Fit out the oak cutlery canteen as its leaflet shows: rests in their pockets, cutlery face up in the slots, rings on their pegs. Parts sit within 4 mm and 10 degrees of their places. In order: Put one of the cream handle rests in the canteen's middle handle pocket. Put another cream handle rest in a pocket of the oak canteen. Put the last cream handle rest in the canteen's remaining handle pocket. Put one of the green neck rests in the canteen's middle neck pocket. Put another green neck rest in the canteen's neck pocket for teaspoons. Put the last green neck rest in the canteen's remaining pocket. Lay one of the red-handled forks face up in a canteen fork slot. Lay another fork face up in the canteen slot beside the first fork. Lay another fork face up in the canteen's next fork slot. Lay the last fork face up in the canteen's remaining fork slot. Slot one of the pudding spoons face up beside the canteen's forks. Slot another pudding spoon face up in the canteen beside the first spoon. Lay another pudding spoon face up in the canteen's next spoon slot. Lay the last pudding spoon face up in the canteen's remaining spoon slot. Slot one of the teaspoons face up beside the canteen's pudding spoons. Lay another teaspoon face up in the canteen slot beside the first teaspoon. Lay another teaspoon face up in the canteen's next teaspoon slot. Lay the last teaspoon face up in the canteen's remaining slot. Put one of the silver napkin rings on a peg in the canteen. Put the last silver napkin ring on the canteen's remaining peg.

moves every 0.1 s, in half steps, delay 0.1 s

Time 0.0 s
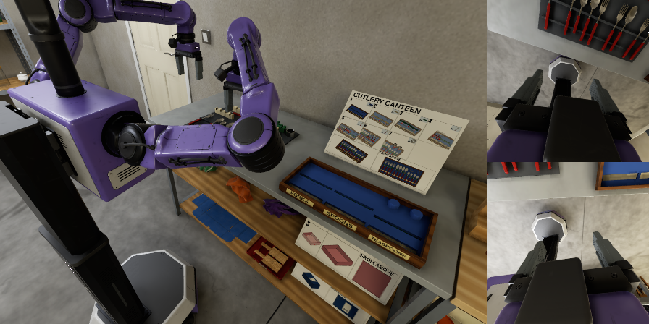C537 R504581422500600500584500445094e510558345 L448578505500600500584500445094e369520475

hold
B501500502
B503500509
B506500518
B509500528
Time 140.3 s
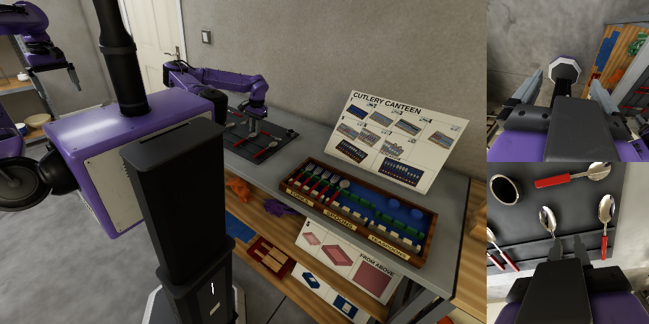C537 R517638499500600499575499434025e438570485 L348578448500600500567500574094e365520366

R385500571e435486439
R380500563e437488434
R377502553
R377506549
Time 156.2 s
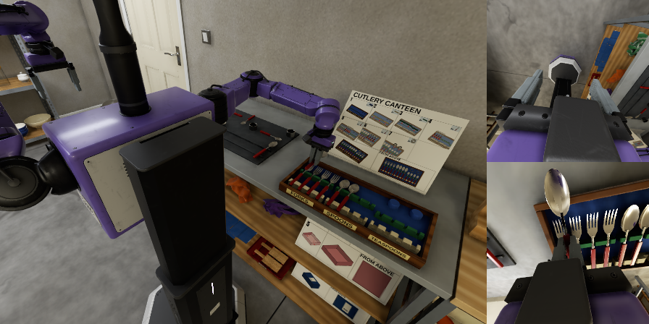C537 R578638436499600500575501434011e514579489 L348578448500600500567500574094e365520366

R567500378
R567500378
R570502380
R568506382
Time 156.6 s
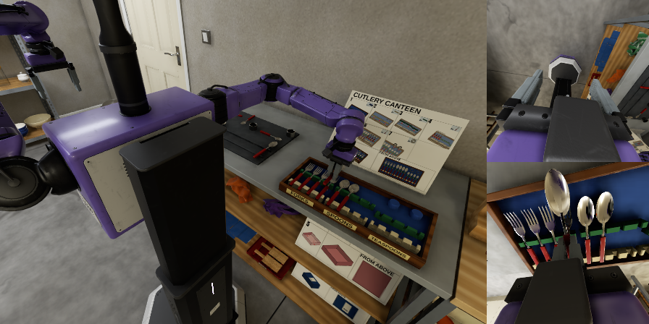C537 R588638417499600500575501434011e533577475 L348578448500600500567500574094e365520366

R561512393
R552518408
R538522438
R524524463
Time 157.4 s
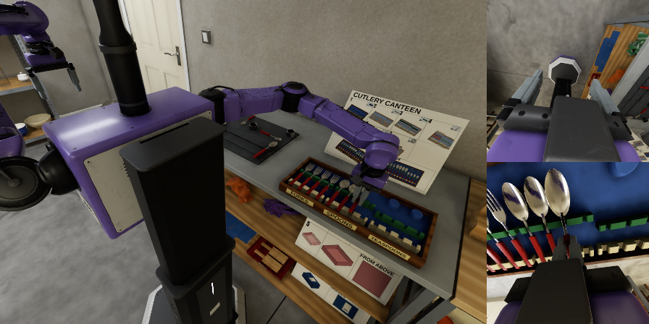C537 R603643390500600500575500434011e547576452 L348578448500600500567500574094e365520366

hold
R500510500
R500518500
R500524500
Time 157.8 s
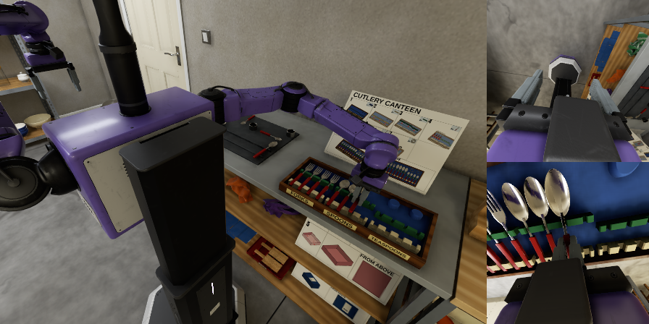C537 R603644391500600500575500434011e547576452 L348578448500600500567500574094e365520366

R500520500e500516496
R500518500e502512498
R500516500
R500514500
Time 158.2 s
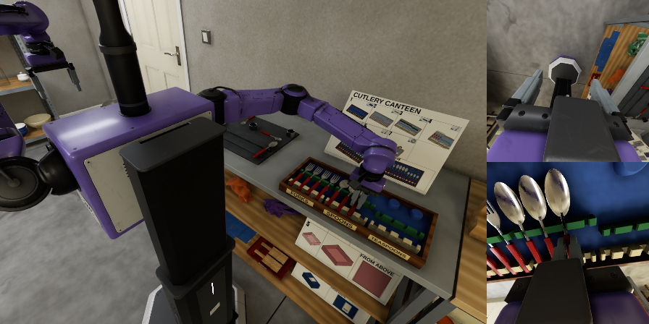C537 R604648391500600500575500434011e547578451 L348578448500600500567500574094e365520366

R500512500
hold
hold
hold
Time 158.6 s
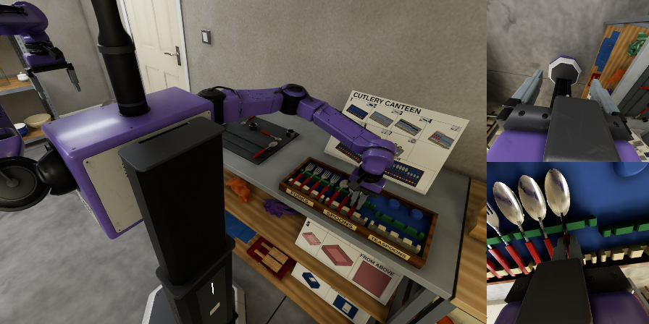C537 R604648391501600501575499434011e548578451 L347578448500600500567500574094e365520366

R500498500
R500486500
R500478500
R500474500
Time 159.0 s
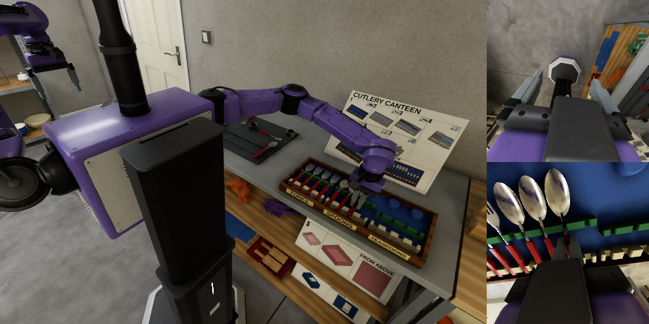C537 R604647391500600500575500434011e547578451 L348578448500600500567500574094e365520366

R498478500
R498484500
R500490498
hold
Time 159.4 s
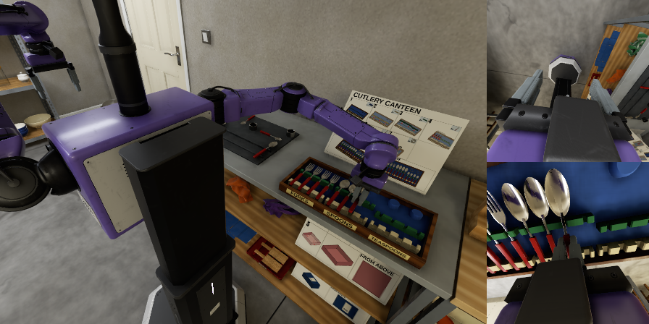C537 R604644391500600500575500434011e547577452 L348578448500600500567500574094e365520366

hold
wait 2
R498508500
R500518500
R500524500
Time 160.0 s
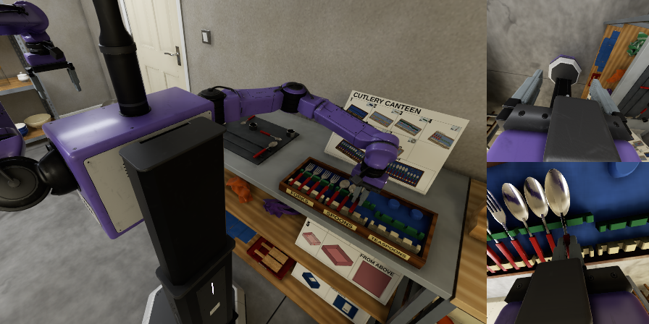C537 R604644391500600500575500434011e547577452 L348578448500600500567500574094e365520366

R502522500
R500518500
R498516500
R498512500
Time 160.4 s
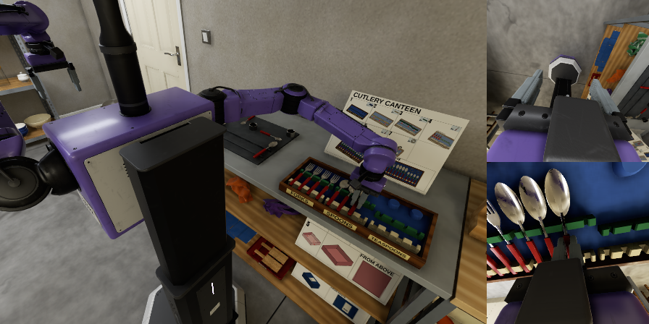C537 R604647391500600500575500434011e548578451 L348578448500600500567500574094e365520366

R498512500
hold
hold
hold
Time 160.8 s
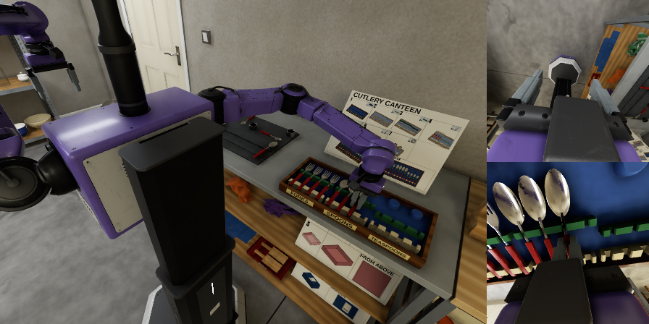C537 R604648391501600501575499434011e548578451 L347578448500600500567500574094e365520366

R502502500500500500500
hold
hold
hold
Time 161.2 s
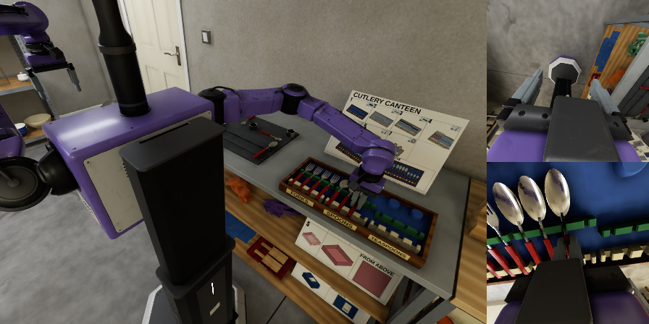C537 R604648391502600501575499434011e548578451 L348578448500600500567500574094e365520366

hold
R500500500500500500500
hold
hold
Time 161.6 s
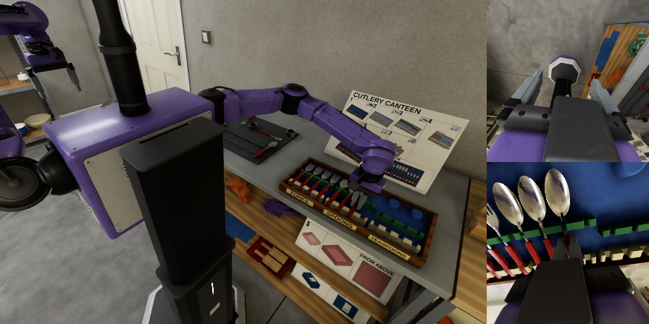C537 R604648391502600501575499434011e548578451 L348578448500600500567500574094e365520366

hold
R500500500500500500514
hold
hold
hold
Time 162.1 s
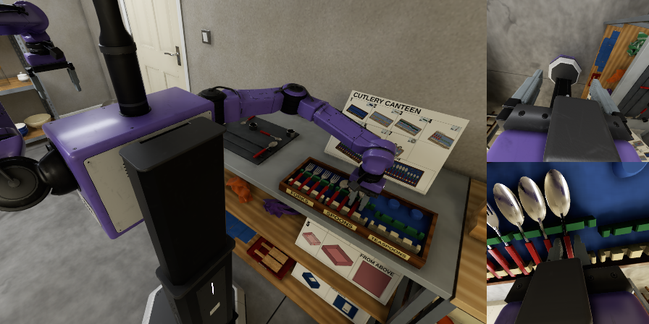C537 R604648391502600501575499434025e548578451 L348578448500600500567500574094e365520366

hold
R498498500498500502500
R498496500498500504500
R498486500
R496474502
R482458516
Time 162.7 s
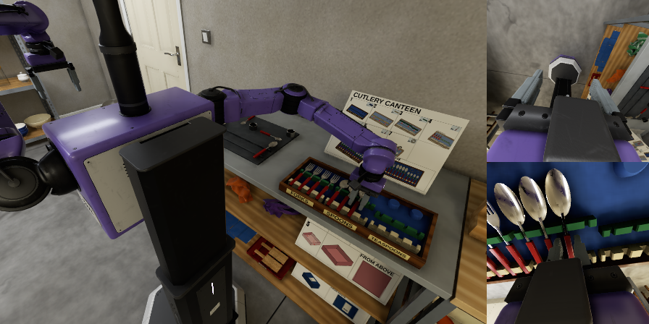C537 R604648391500600500575500434025e548578451 L348578448500600500567500574094e365520366

R464448538
R441454567
R423468587
R410486600
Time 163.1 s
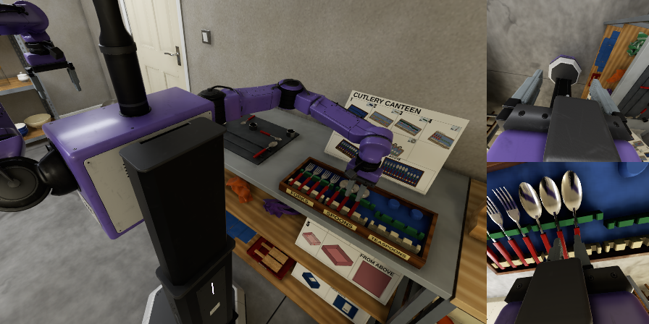C537 R599640396500600500575500434025e544576459 L348578448500600500567500574094e365520366

R406494603
R406500603
R406500601
R406500603
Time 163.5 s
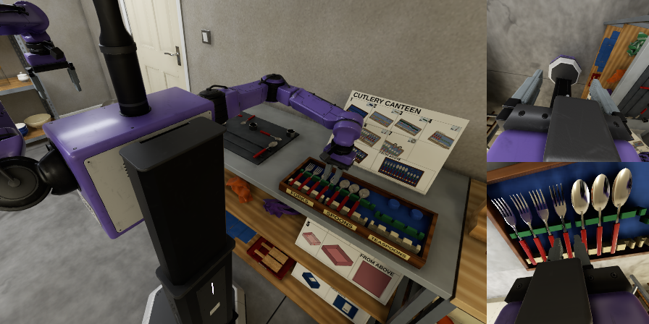C537 R583638413501600500575499434025e530578478 L348578448500600500567500574094e365520366

R404500603e379508575
R407500605e370504566
R407500605
R406500603
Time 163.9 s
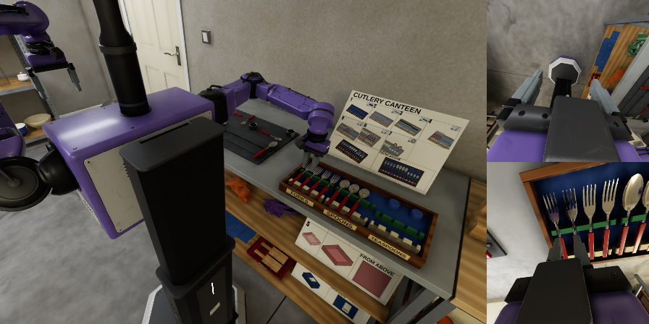C537 R567638431501600500575499434025e509581492 L348578448500600500567500574094e365520366

R406500603500498502500
R404502603e343490517
R407502605e339488503
R406504603e344482489
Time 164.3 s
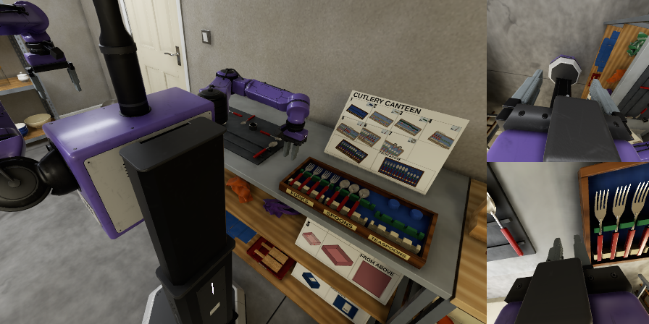C537 R552638449501600499575499434025e483580498 L348578448500600500567500574094e365520366

R408506602e350480474
R415512594e370482468
R426516582e393484463
R448522558
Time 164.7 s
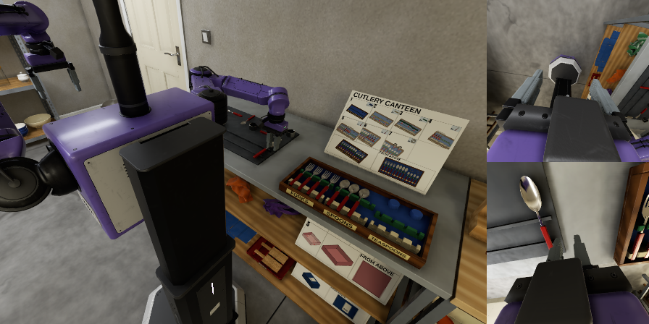C537 R536639466501600499576499435025e457578495 L348578448500600500567500574094e365520366

R468522536
R486518518
hold
hold
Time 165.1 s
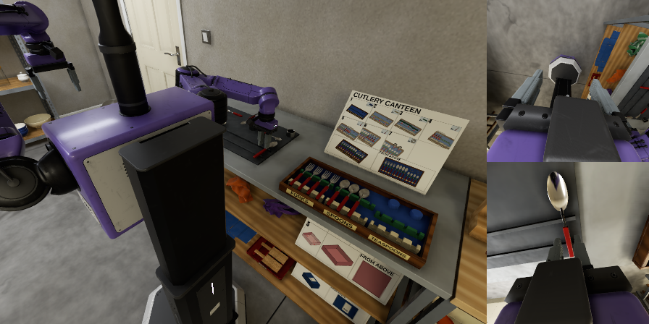C537 R529643474500600500575500434025e447576491 L348578448500600500567500574094e365520366

hold
R500510500
R500520500
R502536500
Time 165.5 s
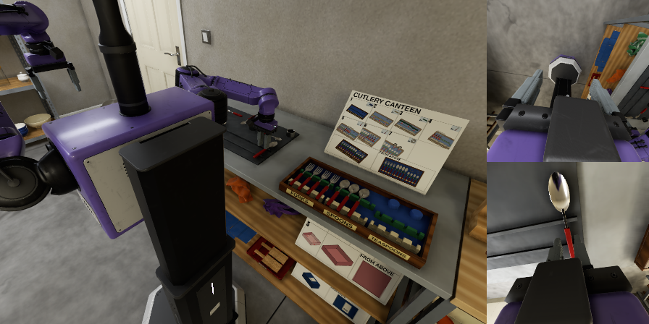C537 R529644474500600500576500434025e447576491 L348578448500600500567500574094e365520366

R502542500e502522502
R500538500e506518501
R500528500e502512502
Re502506502 Le500506500
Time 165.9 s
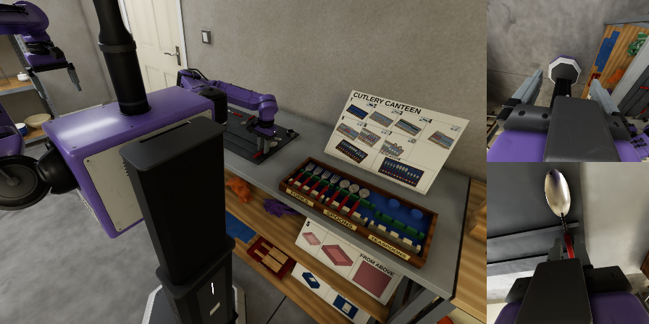C537 R529651474500600500576500435025e448579491 L348578448500600500567500574094e365519366

hold
hold
R500502498
hold
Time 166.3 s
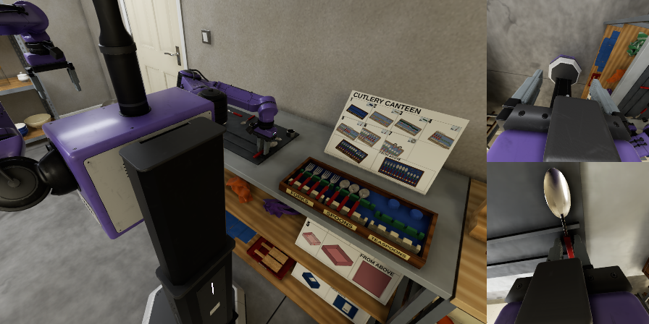C537 R529652474500600500576500434025e448580491 L348578448500600500567500574094e365520366

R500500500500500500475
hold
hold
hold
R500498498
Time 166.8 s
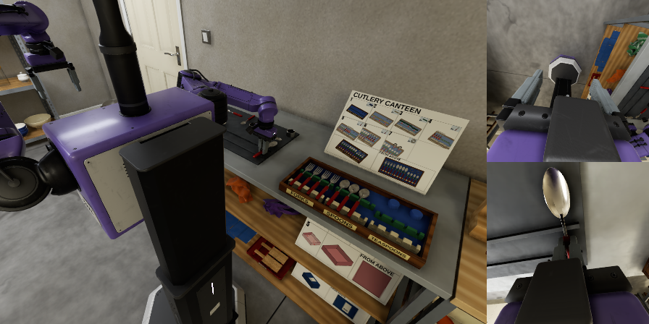C537 R529652474500600500576500435011e449580491 L348578448500600500567500574094e365520366

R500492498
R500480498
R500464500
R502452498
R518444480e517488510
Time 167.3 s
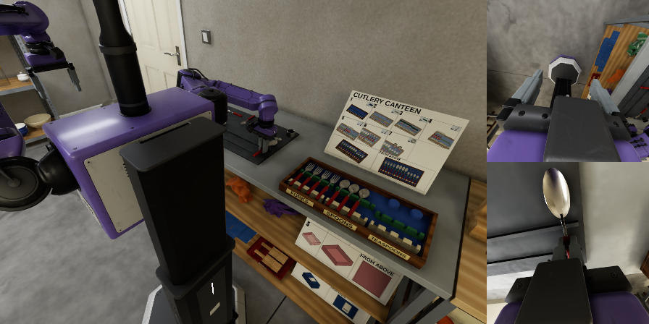C537 R529649474500600500576500435011e448578491 L348578448500600500567500574094e365520366

R536444460e547496521
R561456433e586504533
R577472415e616510536
R588488404e642516531
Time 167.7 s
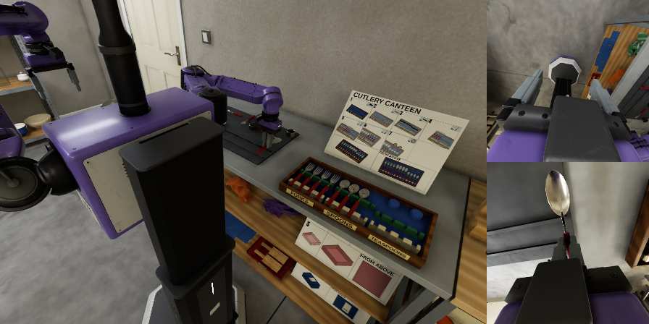C537 R534640469500600500576500435011e454577494 L347578448500600500567500574094e365520366

R592496400e651522520
R592498400e652516508
R592500400500502498500e650516494
R590500400
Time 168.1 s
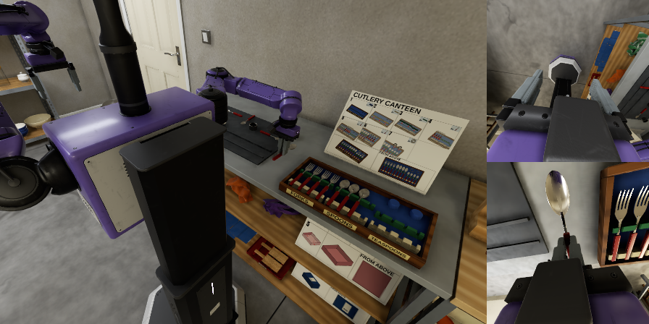C537 R549638452499600500576501435011e480579498 L348578448500600500567500574094e365520366

R590500400
R592500400
R592500400
R592500402
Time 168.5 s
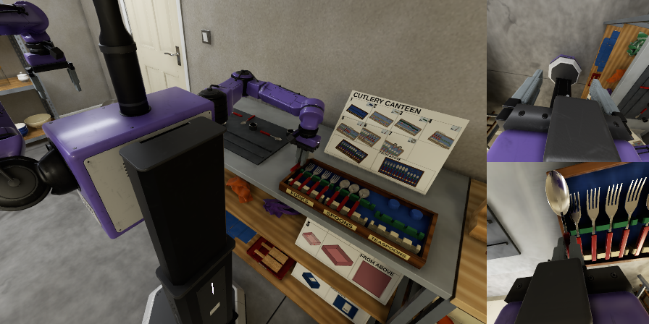C537 R563638437499600500575501434011e506580493 L348578448500600500567500574094e365520366

R592498402
R592500402
R592500400
R592500400
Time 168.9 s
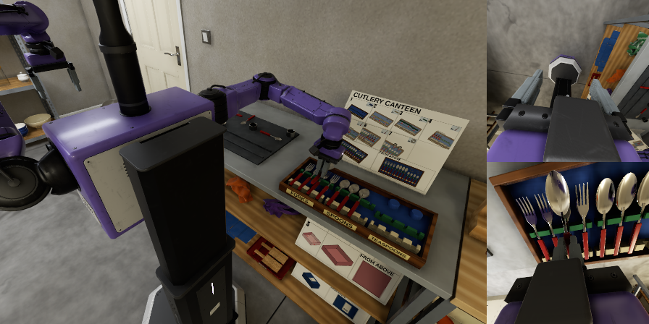C537 R580638417499600500575501434011e527578481 L348578448500600500567500574094e365520366

R592500402
R592504402
R590508404
R583514413
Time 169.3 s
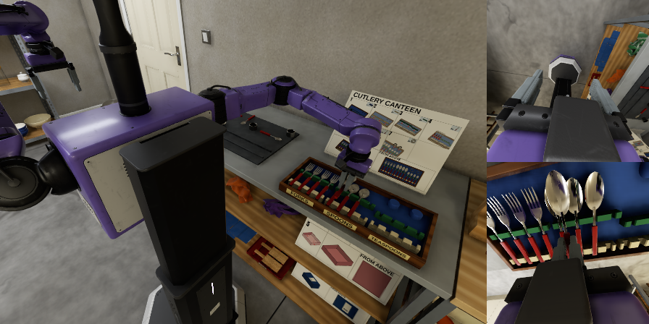C537 R596638400499600500575501434011e542576463 L348578448500600500567500574094e365520366

R571518426
R551522450
R531522471
R515518490
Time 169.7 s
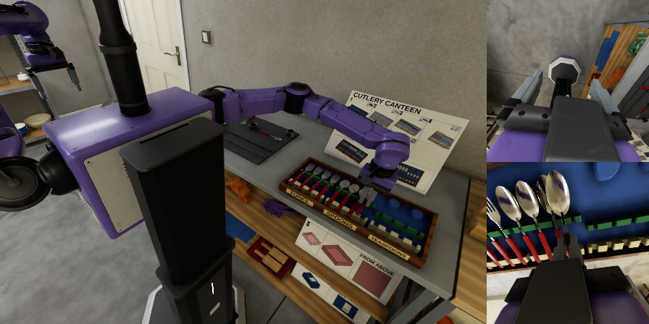C537 R608641386499600500575501434011e550575445 L348578448500600500567500574094e365520366

R506510499
hold
hold
hold
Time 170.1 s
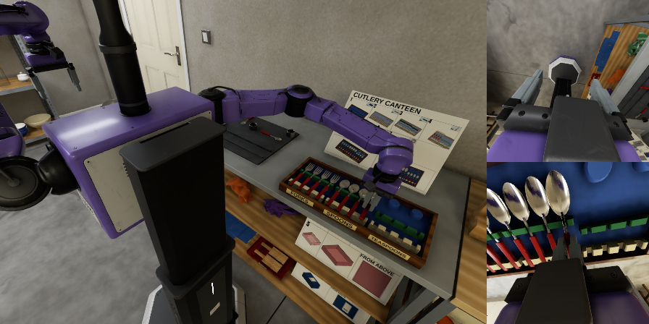C537 R610643385500600500575500434011e550576442 L348578448500600500567500574094e365520366

R502508500
R502518500
R502524500
R500522500
R500518500
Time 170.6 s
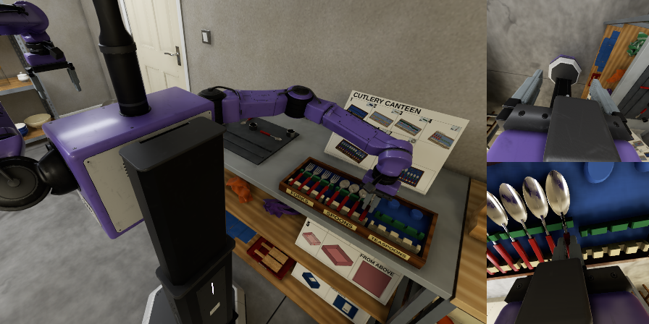C537 R611645385500600500575500434011e550577442 L348578448500600500567500574094e365520366

R498516500
R498518500
R500518500
R500518500
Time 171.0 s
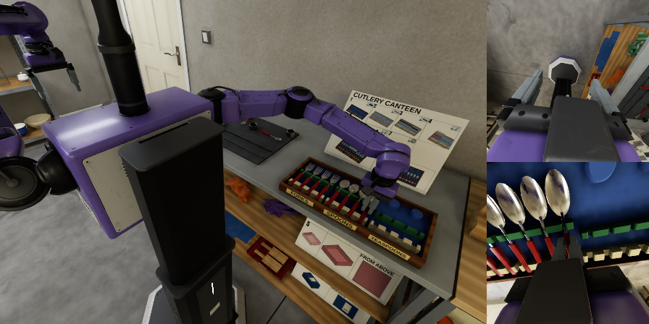C537 R611647385501600500575499434011e550577441 L347578448500600500567500574094e365520366

hold
hold
hold
R500502500e498508502
R500486500
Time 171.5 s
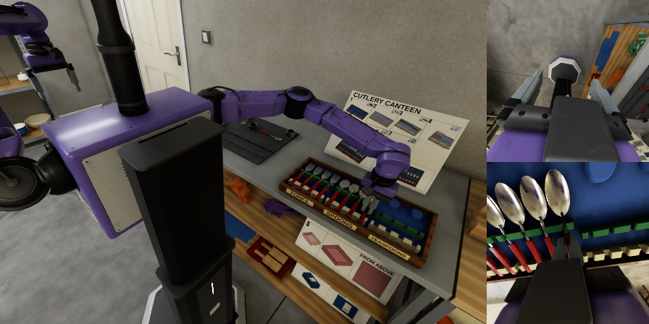C537 R611647385501600500575499434011e551577441 L347578448500600500567500574094e365520366

R500480500
R500478500
R498482500
R498486500
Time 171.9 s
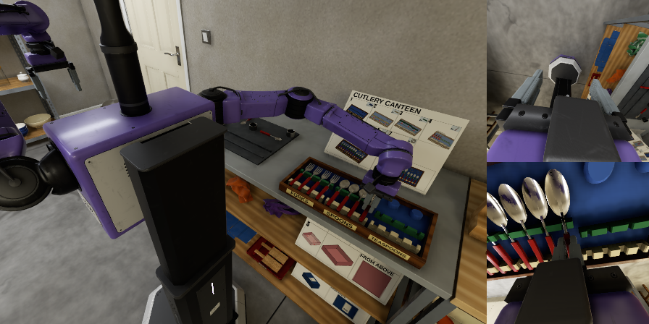C537 R611645385500600500575500434011e550577442 L348578448500600500567500574094e365520366

hold
R502496500
hold
hold
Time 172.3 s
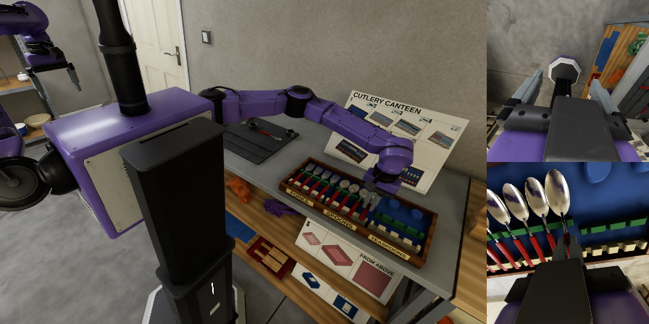C537 R611643385500600500575500434011e550577442 L348578448500600500567500574094e365520366

hold
R498510500500498500500
R500520500
R500524500
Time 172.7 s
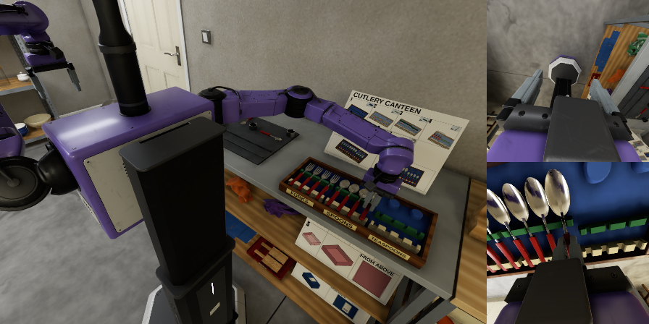C537 R610644385500600500575500434011e550577442 L348578448500600500567500574094e365520366

R500520498
R498518498
R498516498
R500514500
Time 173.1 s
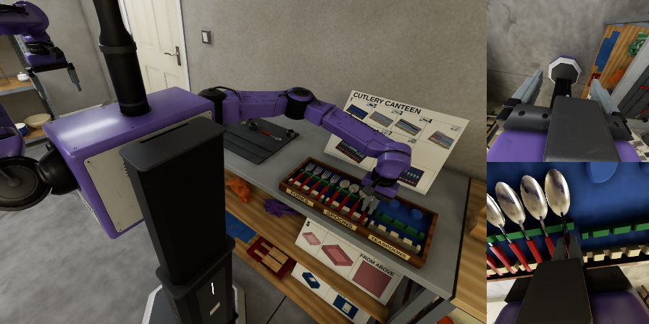C537 R611647385500600500576500435011e550578442 L348578448500600500567500574094e365520366

R500516500
R500518500
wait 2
R500502500
R498488500
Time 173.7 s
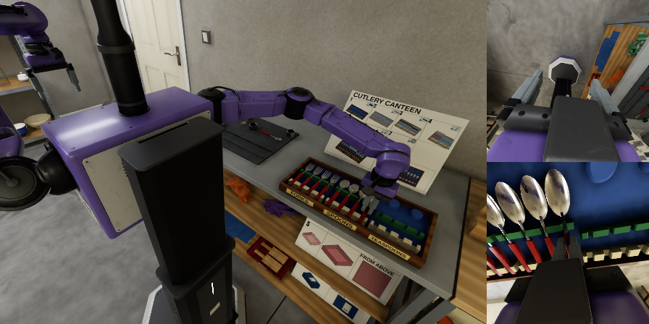C537 R610647385501600500576499435011e550578441 L347578448500600500567500574094e365520366

R500480500
R500478500
R500480500
R498486498
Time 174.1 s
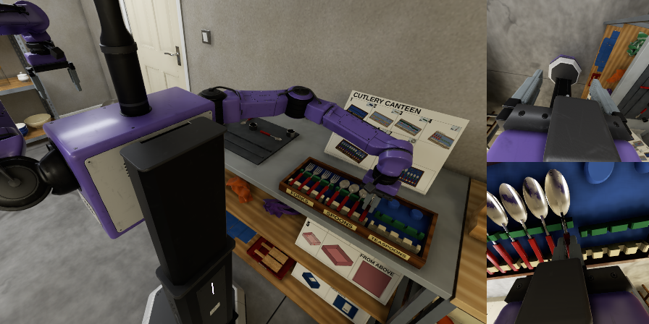C537 R611645385500600500575500434011e550577442 L348578448500600500567500574094e365520366

hold
hold
hold
R500498500
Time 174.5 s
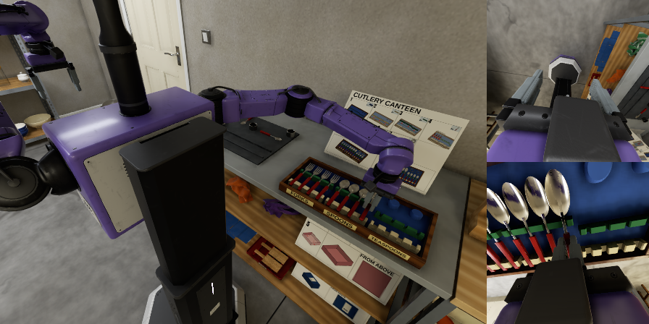C537 R610643385500600500576500435011e550576442 L348578448500600500567500574094e365520366

hold
hold
hold
R500510500500502500500
R500518500
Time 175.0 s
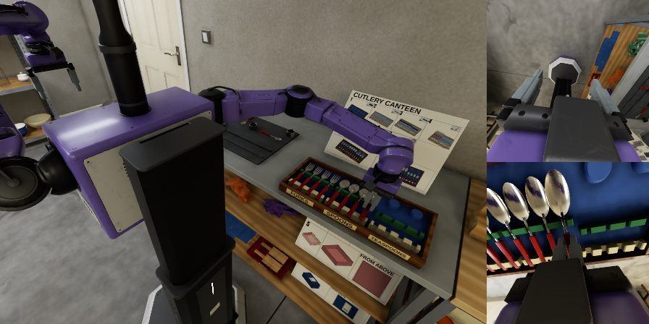C537 R610643385500600500576500435011e550576442 L348578448500600500567500574094e365520366

R500524500
R500522500
R500518500
R500516500
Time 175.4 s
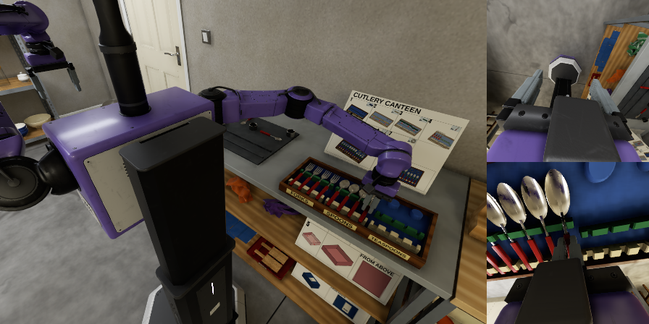C537 R610646385500600500575500434011e550577441 L348578448500600500567500574094e365520366

R498516500
R500518500
hold
hold
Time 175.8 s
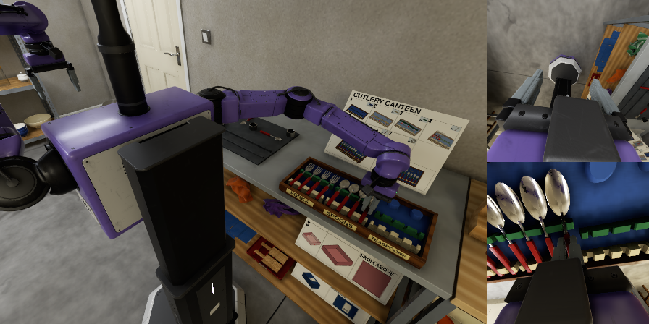C537 R610647385501600500575499434011e550577441 L347578448500600500567500574094e365520366

hold
R498502500
R498488500
R500482500
R500478500
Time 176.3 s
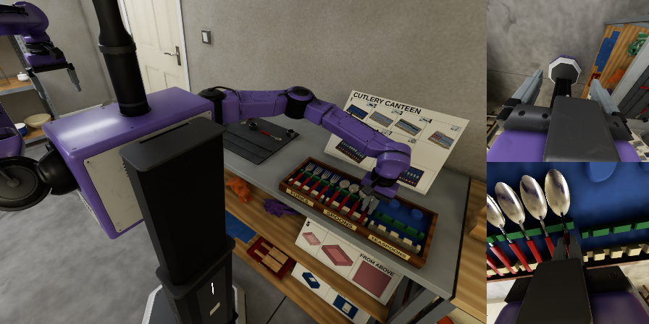C537 R610647385500600500575500434011e550577442 L348578448500600500567500574094e365520366

R498482500
R498486500
R500490500
Re502506502
